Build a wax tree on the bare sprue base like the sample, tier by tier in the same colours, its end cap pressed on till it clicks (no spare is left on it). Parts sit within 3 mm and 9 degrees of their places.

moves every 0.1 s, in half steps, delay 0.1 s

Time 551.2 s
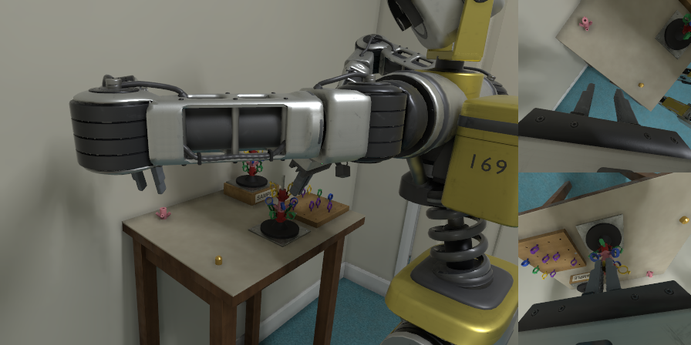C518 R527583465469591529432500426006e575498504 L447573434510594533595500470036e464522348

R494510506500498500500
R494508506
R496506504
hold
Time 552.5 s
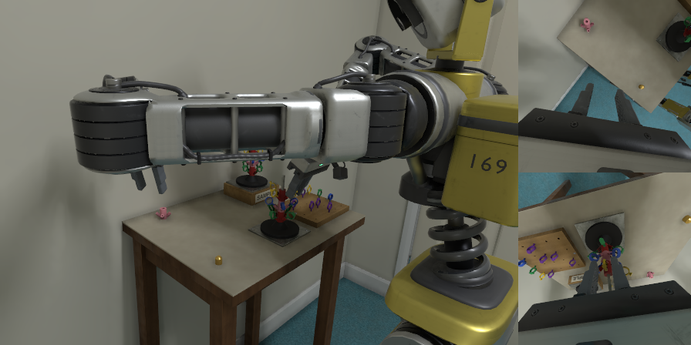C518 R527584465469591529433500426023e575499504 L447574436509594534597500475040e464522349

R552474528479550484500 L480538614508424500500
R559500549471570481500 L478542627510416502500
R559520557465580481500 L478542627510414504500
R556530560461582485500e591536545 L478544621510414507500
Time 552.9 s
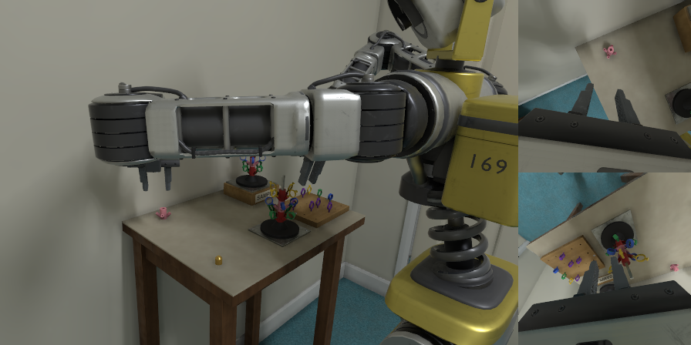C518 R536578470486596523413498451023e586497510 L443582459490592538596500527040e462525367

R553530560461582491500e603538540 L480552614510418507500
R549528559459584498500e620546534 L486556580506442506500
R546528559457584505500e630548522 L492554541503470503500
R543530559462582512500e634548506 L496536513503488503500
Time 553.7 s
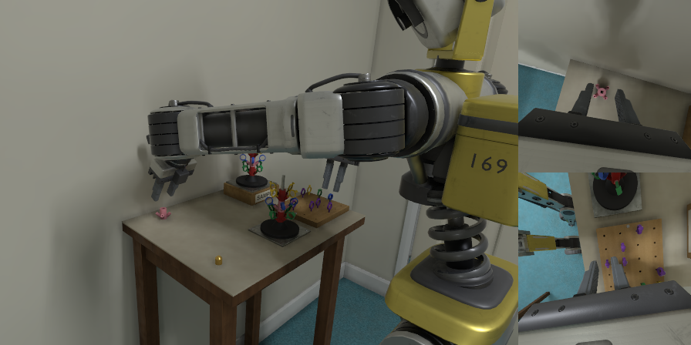C518 R557594495479595475424500565023e635516518 L439598484463588530563500577040e469534398

R500558503
R501534501
R500510500
hold
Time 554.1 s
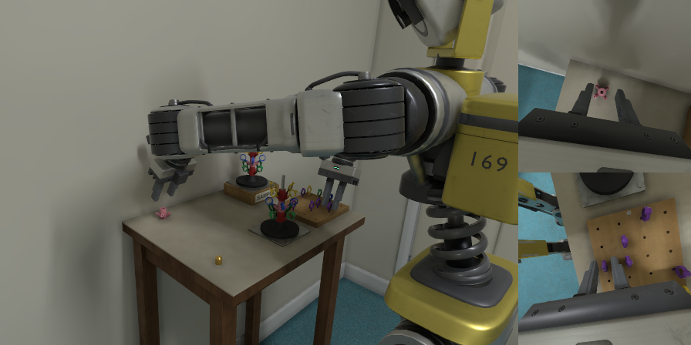C518 R557606496477594475427500568023e633521518 L439598484464588530563500577040e469533398

hold
hold
hold
L499522499
L499544499
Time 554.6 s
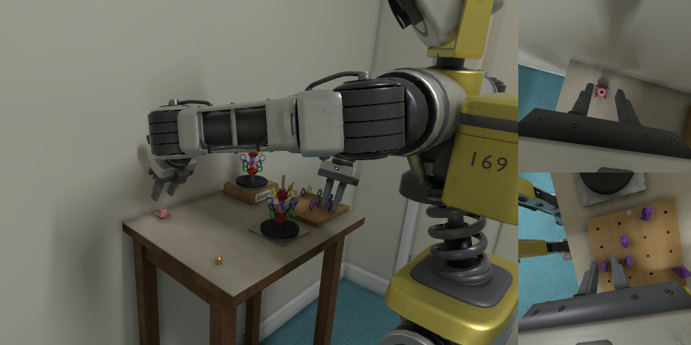C518 R557606496477594475427500568023e633521518 L439598484464588530563500577040e469533398

L499552499
L499542501
L500524500
L500508500
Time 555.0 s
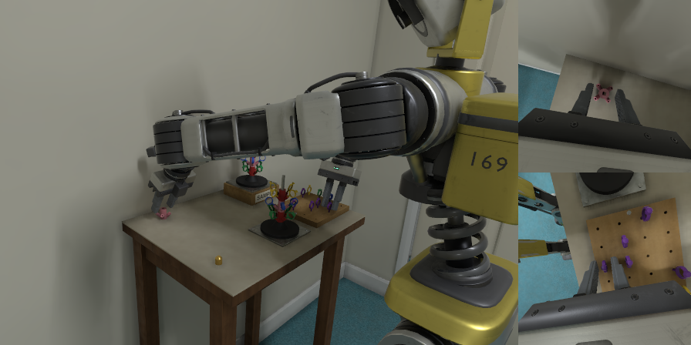C518 R557606496477594475427500568023e633521518 L439607484464588530563500577040e471538400

hold
hold
L500500500500500500474
hold
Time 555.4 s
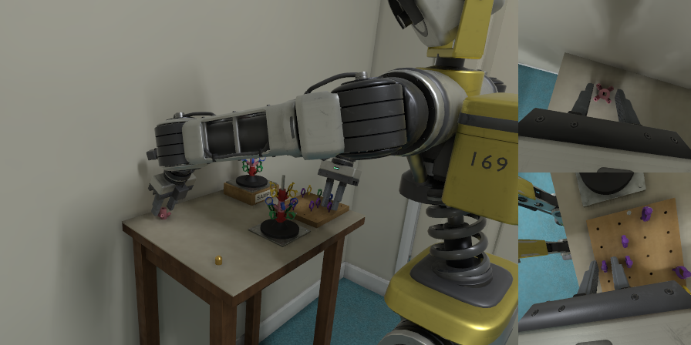C518 R557606496477594475427500568023e633521518 L439608484464588530563500577040e471539400

hold
hold
L500494500
L501470499
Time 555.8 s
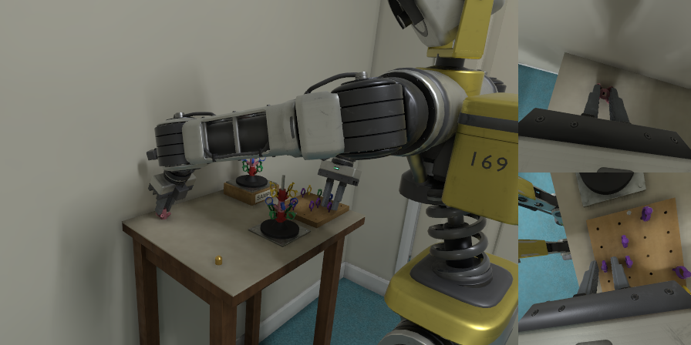C518 R557606496477594475427500568023e633521518 L439608484464588530563500577017e471539400

L506442500500502500500
L525416498500514500500
L551404492499530499500
L582416487499550499500
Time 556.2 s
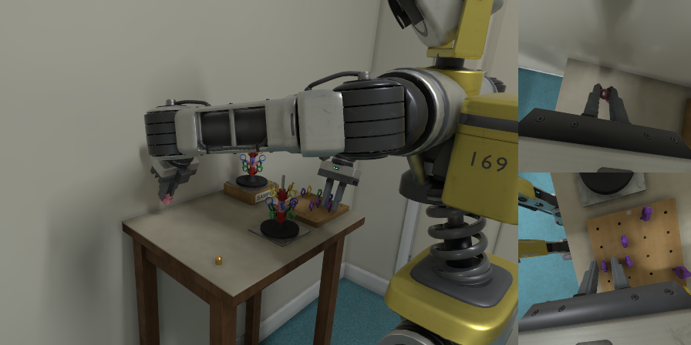C518 R557606496477594475427500568023e633521518 L443594483466588533569500572017e468533396

L611438485500566500500
L622452482500572500500
L626454481500574500500
L628454479499576499500
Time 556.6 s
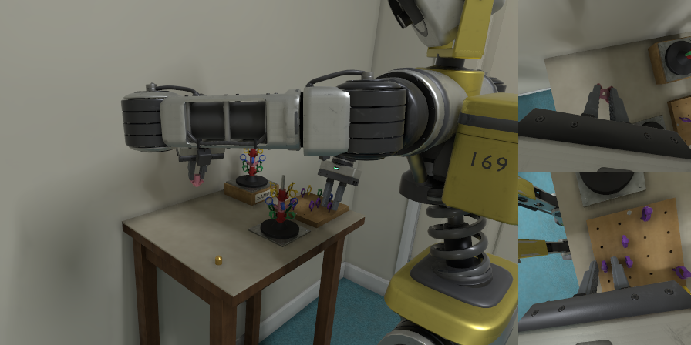C518 R557606496477594475427500568023e633521518 L466580480485588545595500532017e464526385

L628452479499576499500e496478487
L626454478499574499500e497474497
Re499498501 L628456476500574500500
L628458476500574500500
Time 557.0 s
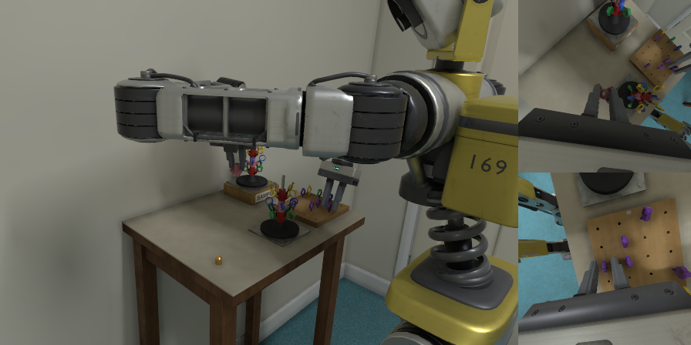C518 R557607496477594475427500568023e633521518 L494570474511588546597501476017e463522382

R500500500 L621464475499572499500
L591490479499554499500
L555512488499534499500
L526514495500516497500
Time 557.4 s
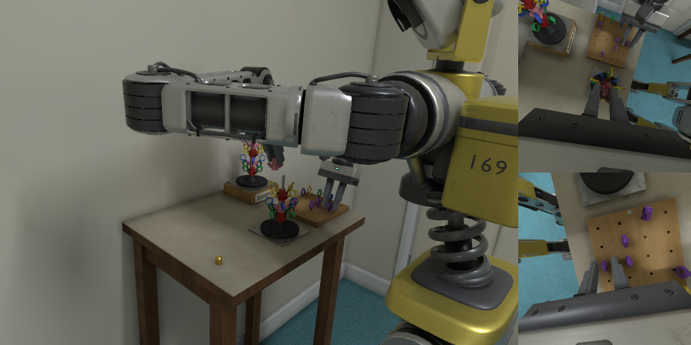C518 R557606496477594475427500568023e633521518 L516565469529589536577501436017e464520387

L507506499
hold
L500500500500500500500
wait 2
L510504513
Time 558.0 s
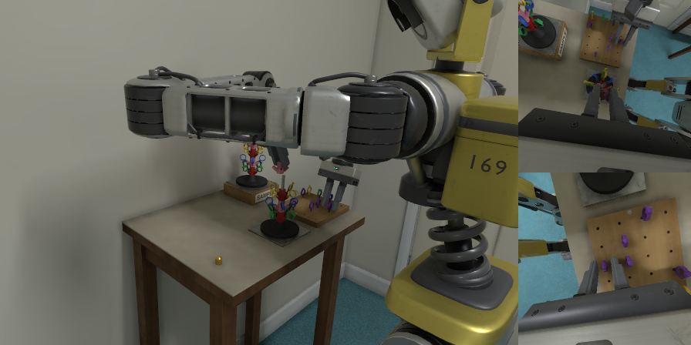C518 R557607496477594475427500568023e633521518 L518566469532588535574500432017e464521388

L517508523500502500500
L514512517
L506510506
L500508500
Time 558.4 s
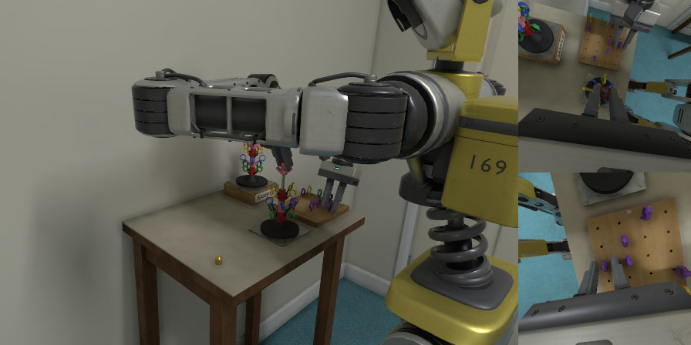C518 R557607496477594475427500568023e633521518 L521568472532588534573500432017e465522392

L499506499
L500506500
L500506500
L500504500
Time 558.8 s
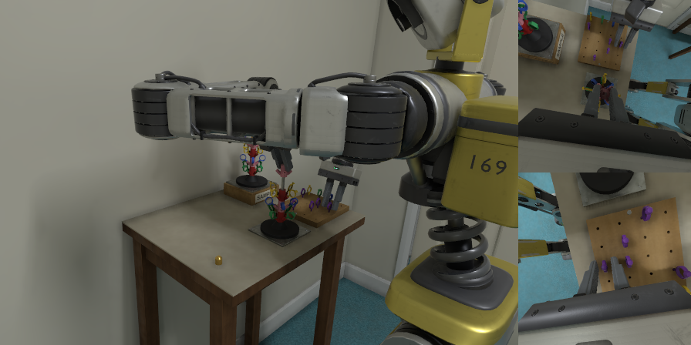C518 R557606496477594475427500568023e633521518 L521570472532588534573500432017e465523392

hold
hold
L500520500
L500538500
L500540500
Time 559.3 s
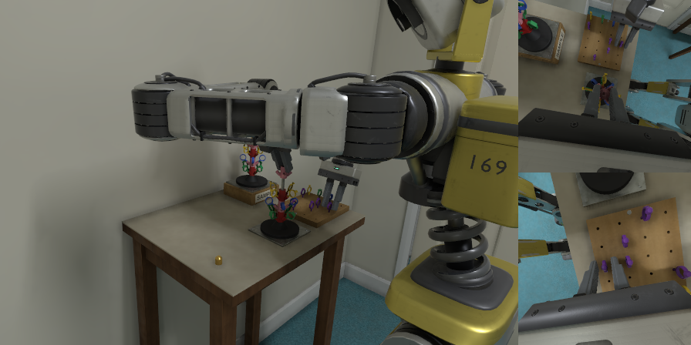C518 R557606496477594475427500568023e633521518 L521572472532588535573500432017e465524392

L500530500
L500518500
hold
hold
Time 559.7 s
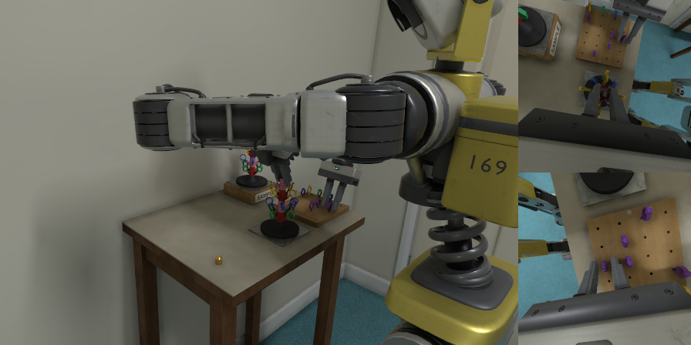C518 R557606496477594475427500568023e633521518 L521578472532588534573500432017e466528392

hold
R500500500500500500485 L500500500500500500519
hold
hold
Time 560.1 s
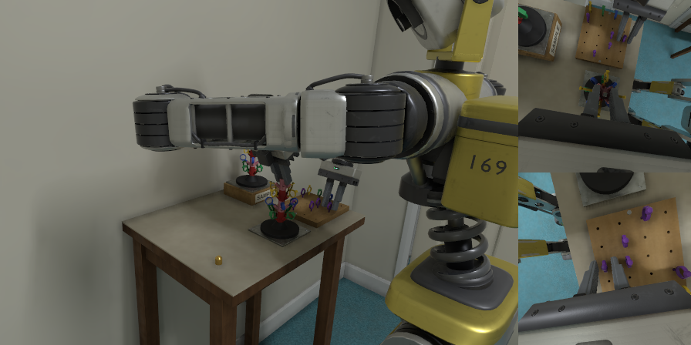C518 R557607496477594475427500568022e633521518 L521578472532588534573500432032e466528392

hold
R500484500 L493486493
R500456500 L482464481
R494428500503512497500 L457452464499496501500
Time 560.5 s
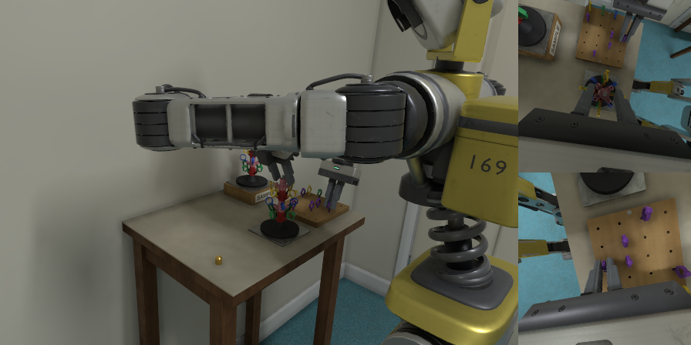C518 R557605496477594475427500568009e633520518 L520577472532588534573500432036e465527391

R483408500507530493500 L424458451497490503500
R470418498509550486500e472454502 L402476445496484504500
R460450497512568480500 L396496445494482503500e493488418
R458472497512580475500 L393508447494480503500e498494421
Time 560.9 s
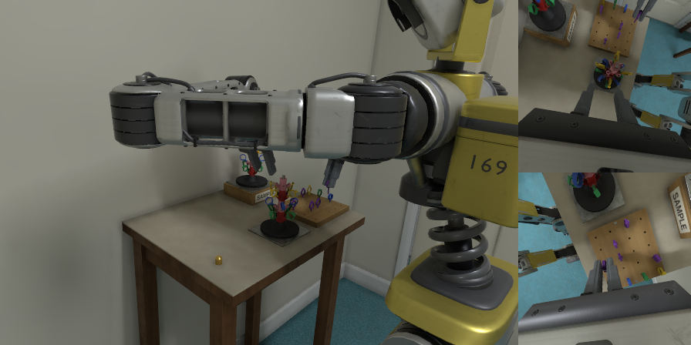C518 R554588496478596484443500582009e633513518 L505569462528589535578500437036e462523376

R456478495506588472500 L388510447494480503500e502496428
R453478492503592469500 L383510443493478504500
R452476488498594469500 L381510443493478504500
R452474485493594470500 L381508443494478506500
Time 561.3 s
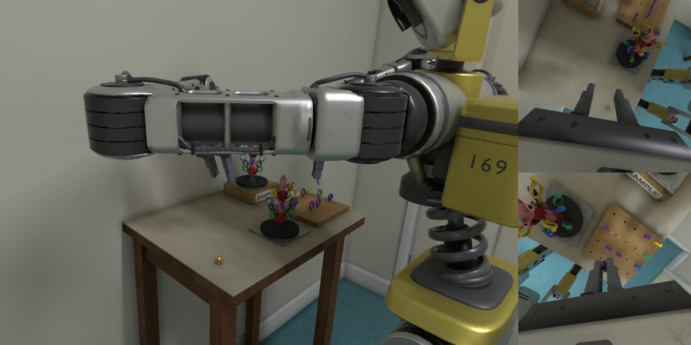C518 R544582495495600500504501600009e611504518 L480571450520592535587500450036e462522359

R454476484488594473500e421490479 L383510443493478504500
R451474481483594474500e437496481 L393510447494480503500
R447472479479594478500e452504485 L416508459496484501500
R447474477475592483500e469510491 L444504471496488501500
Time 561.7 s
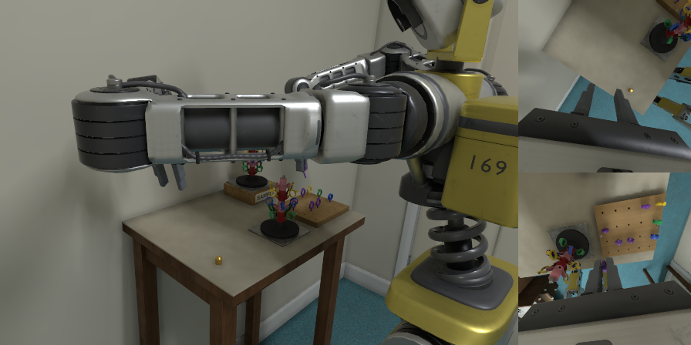C518 R533576492513598487569500572009e593502514 L455573438513593534594500465036e464522349

R445478475472592488500e482510495 L475502488
R449488474473580493500
R469510466483548497500 L500500500
R489526466494520500500
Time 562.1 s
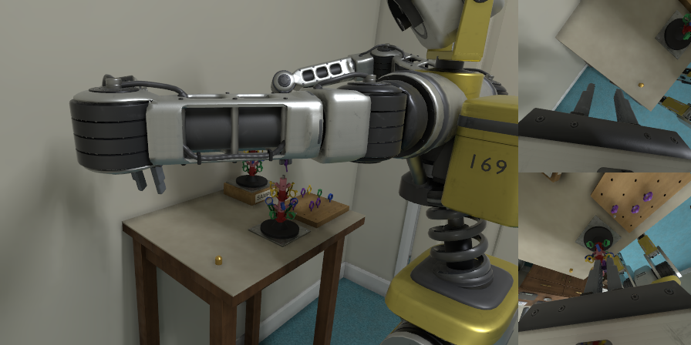C518 R521572486505592461599500513009e588504513 L447573434510594532595500470036e464522348

R499518479
hold
R500500500500500500500
hold
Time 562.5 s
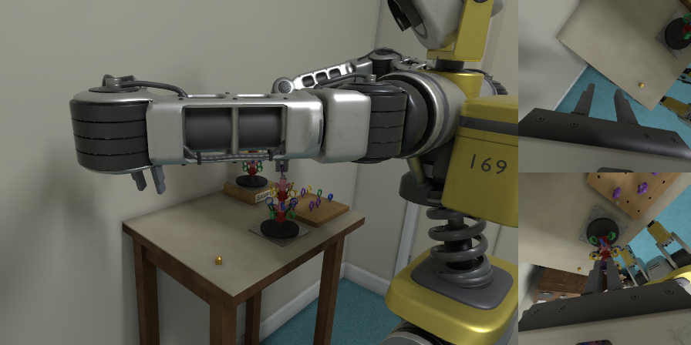C518 R520575481502591458600500504009e588506513 L447573434510594532595500470036e464522348

hold
R500504497
R502508493
R502508490
R500508492
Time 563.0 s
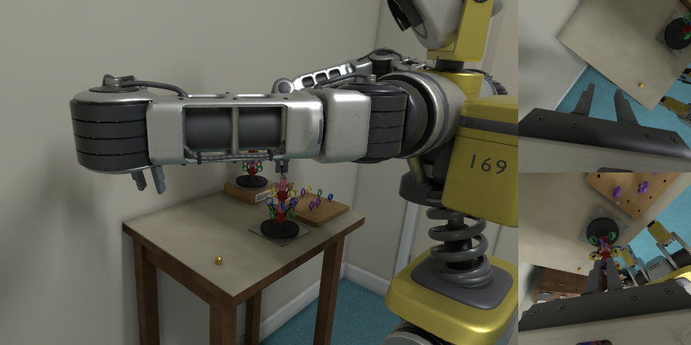C518 R520576481502591458600500504009e587507513 L447573434510594532595500470036e464522348

R500510492
R500508492
hold
hold
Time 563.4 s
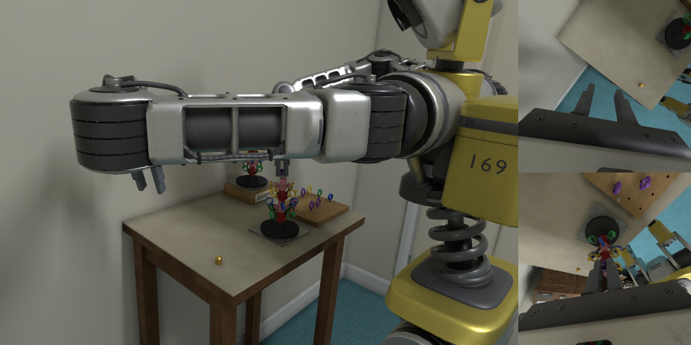C518 R520578479502591458600500504009e587507513 L447573434510594532595500470036e464522348

hold
hold
R500500500500500500515
hold
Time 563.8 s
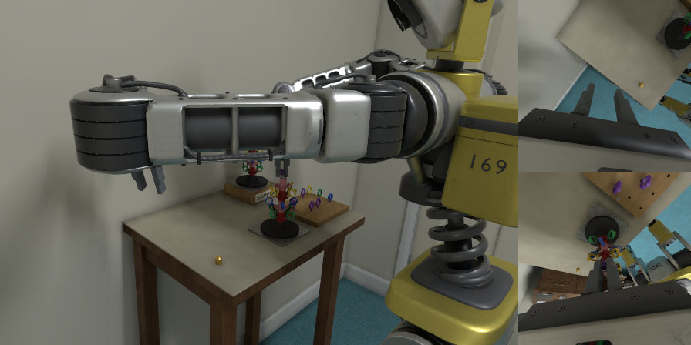C518 R520578479502591458600500504009e587507513 L447573434510594532595500470036e464522348

hold
hold
R500490506
R500464517
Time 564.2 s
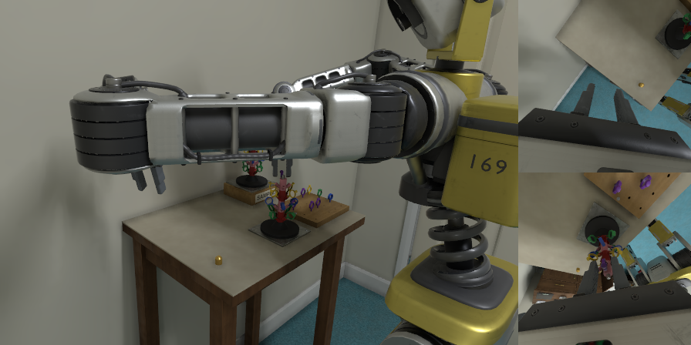C518 R520578479502591458600500504024e587507513 L447573434510594532595500470036e464522348

R507452530504484501500
R528472540515450504500e504476496
R540498544525420509500e504478496
R546520542530406513500e510488502
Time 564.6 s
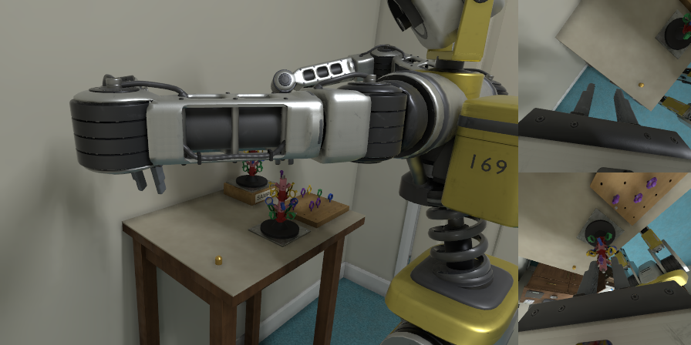C518 R522571485507593464598501521024e588503513 L447573434510594532595500470036e464522348

R546532539528404517500e525494509
R543534536522404523500e542500515
R542534535518402527500e562506521
R539534532512402530500e575512522
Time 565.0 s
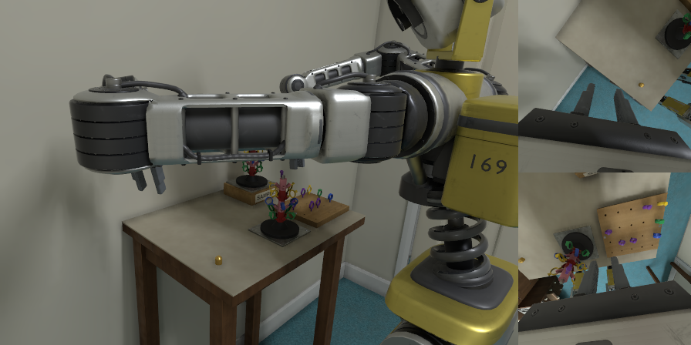C518 R532576493510599491559501581024e594502514 L447573434510594532595500470036e464522348

R538532527508402531500
R538532525501402533500
R536532520495406530500
R535530516490414527500
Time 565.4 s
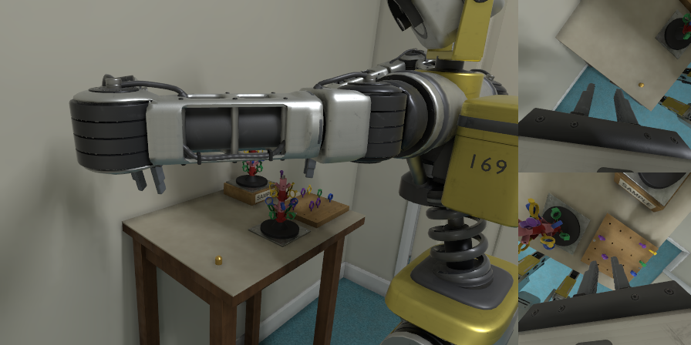C518 R541584500488599498487501599024e614507519 L447573434510594532595500470036e464522348

R534528515488420522500
R528552512490436518500e540532498
R518580507491456511500
R510584504494476506500
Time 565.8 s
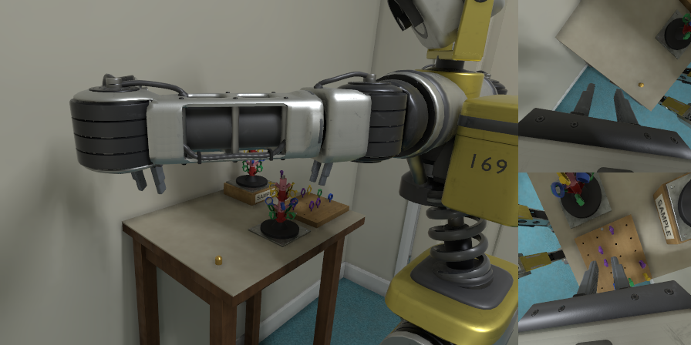C518 R548592503477595480435500576024e629516519 L447573434510594532595500470036e464521348

R504568501
R500538500501498501500
hold
R500500500
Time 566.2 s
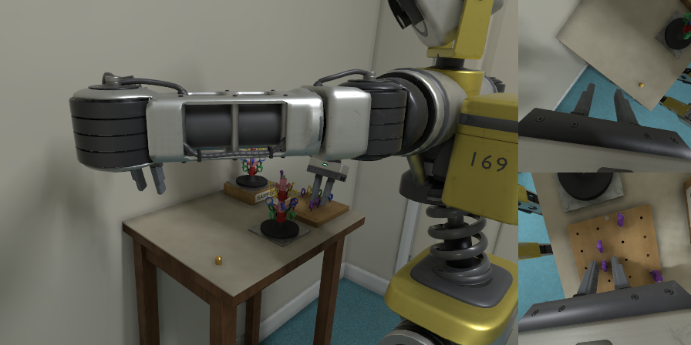C518 R550607503477594475427500568024e627523519 L447573434510594532595500470036e464521348

hold
R500500500500500500484
hold
hold
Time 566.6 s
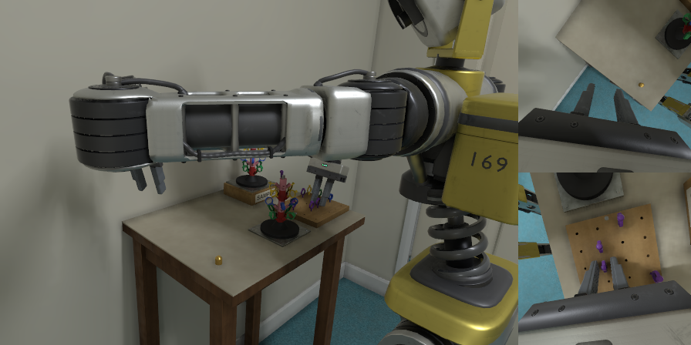C518 R550607503477594475427500568009e627523519 L447573434510594532595500470036e464521348

hold
R500498500
R500480500
R500454500
R490426496503502497500
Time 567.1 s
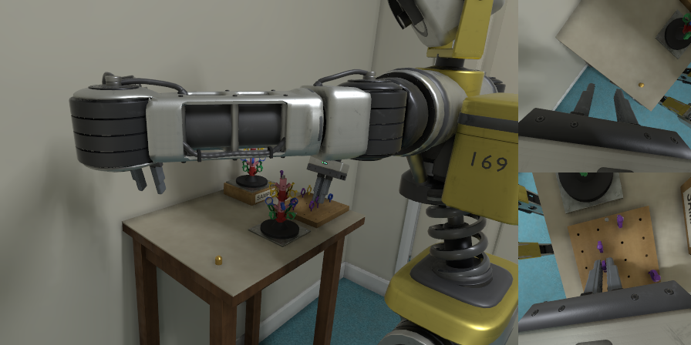C518 R550603503477594475427500568009e627522519 L447573434510594532595500470036e464521348

R476408493506508494500e486452500
R447420482510516487500e442448503 Le503502500
R420444472516524482500e392456501 L500500500
R403460466519528479500e359454489
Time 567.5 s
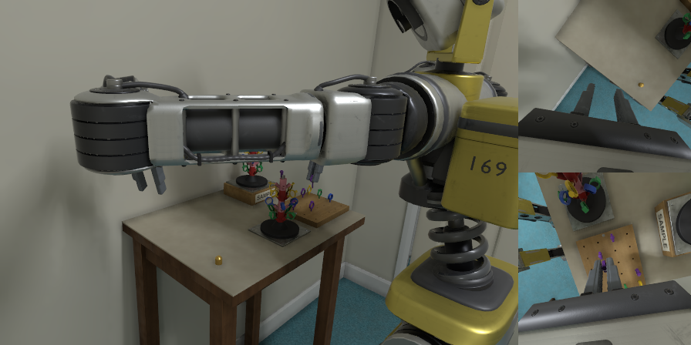C518 R541586500481597483433500574009e623513519 L447573434510594532595500470036e464522348

R400468463519530476500e350460472
R400468463517530475500e348466452
R402466462516532473500e354474436
R412466449515536469500e358482417
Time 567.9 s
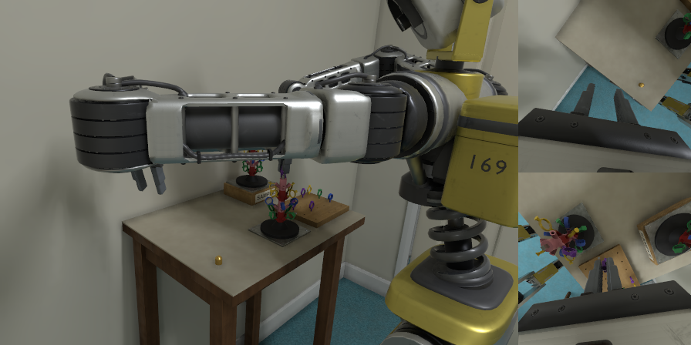C518 R519579493498600499452500587009e591504514 L447573434510594532595500470036e464522348

R425468437516540465500e363494399
R452474421515546458500e377510388
R484482406512550449500e396528384
R511500428508538462500
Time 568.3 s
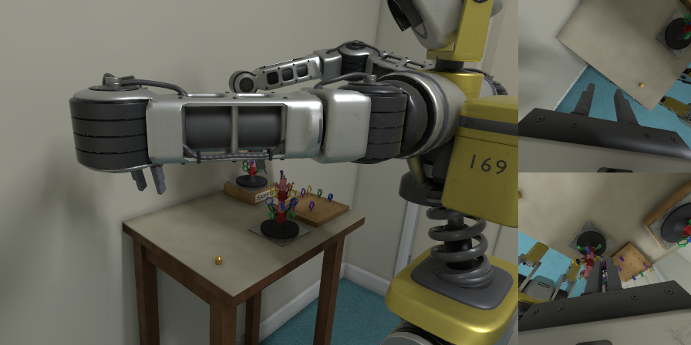C518 R506572478530595504483501599009e561503493 L447573434510594532595500470036e464521348

R527520468503518483500
R527524496
hold
hold
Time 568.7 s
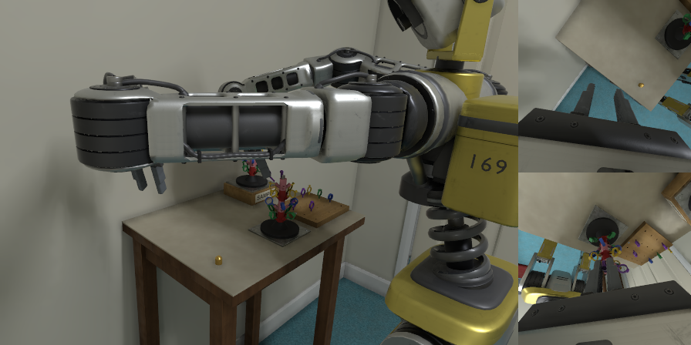C518 R510575471542591502496500600009e554508486 L447573434510594532595500470036e464521348

hold
hold
hold
R503504500
R507508502
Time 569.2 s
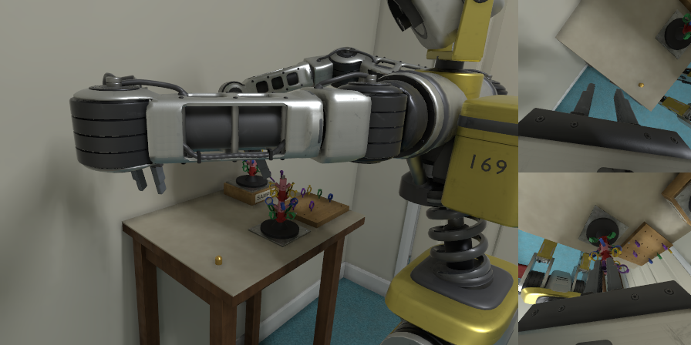C518 R510575471542591502496500600009e555508486 L447573434510594532595500470036e464521348

R508510503
R508508500
R508508500
R508508500
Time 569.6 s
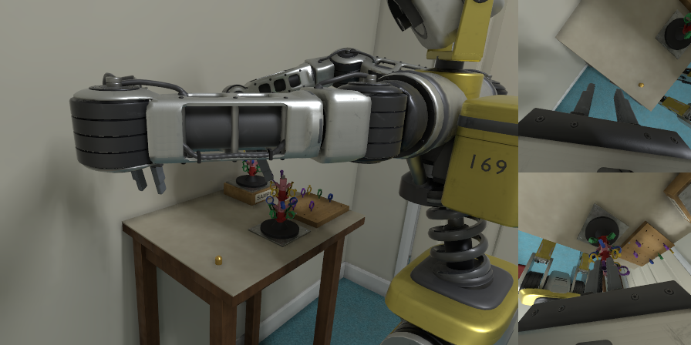C518 R512577471542591502496500600009e556508488 L447573434510594532595500470036e464521348

hold
hold
hold
R500500500500500500515
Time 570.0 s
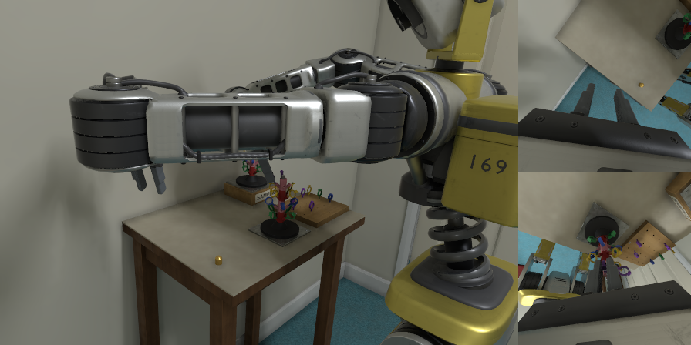C518 R513578471542591502496500600009e556508488 L447573434510594532595500470036e464521348

hold
hold
hold
R494486500
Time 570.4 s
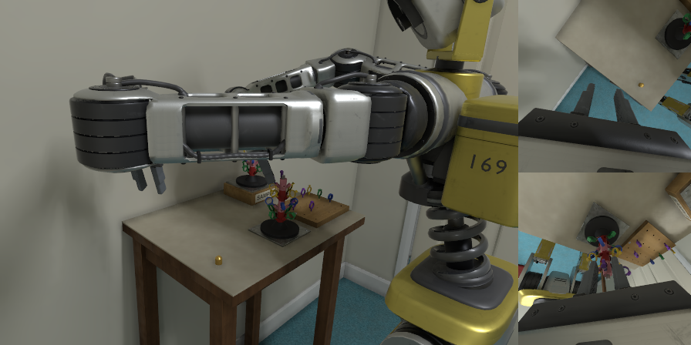C518 R513578471542591502496500600024e556508488 L447573434510594532595500470036e464521348

R482458498
R491444511500490508500
R524450536497476523500e559438552
R550464554494466534500
